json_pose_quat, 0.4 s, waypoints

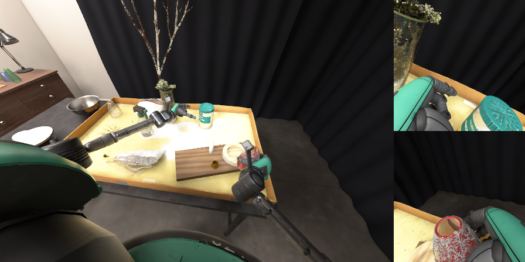R 440 -68 140, 68 34 -65, 45 -90 -1, 68, tips 15 6 124, 21 87 125, 4 91 125, -13 88 122, -28 84 109. L 650 272 145, 55 -72 -42, -80 -60 -1, 67, tips 15 8 124, 15 -104 124, 6 -44 74, -10 -40 66, -21 -39 60. Base. Head 20 44. Camera 79 28 592, 67 25 -70, 34 -94 0
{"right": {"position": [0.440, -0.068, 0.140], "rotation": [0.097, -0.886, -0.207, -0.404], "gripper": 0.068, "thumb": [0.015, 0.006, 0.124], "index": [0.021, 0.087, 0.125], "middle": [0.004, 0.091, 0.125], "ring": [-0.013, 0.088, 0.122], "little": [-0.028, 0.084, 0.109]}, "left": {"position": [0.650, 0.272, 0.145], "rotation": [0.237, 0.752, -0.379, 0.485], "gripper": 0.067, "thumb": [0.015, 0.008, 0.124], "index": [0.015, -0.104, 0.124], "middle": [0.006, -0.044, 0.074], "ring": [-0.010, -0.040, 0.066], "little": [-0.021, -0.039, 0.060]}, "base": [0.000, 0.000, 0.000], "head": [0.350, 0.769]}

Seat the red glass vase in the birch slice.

{"right": {"position": [0.498, -0.035, 0.145], "gripper": 0.053, "thumb": [0.016, 0.030, 0.122], "index": [0.020, 0.074, 0.125], "middle": [0.005, 0.082, 0.125], "ring": [-0.012, 0.084, 0.122]}, "left": {"position": [0.582, 0.229, 0.137], "rotation": [0.231, 0.760, -0.410, 0.448], "gripper": 0.041, "thumb": [0.015, -0.008, 0.125], "index": [0.015, -0.083, 0.126]}}
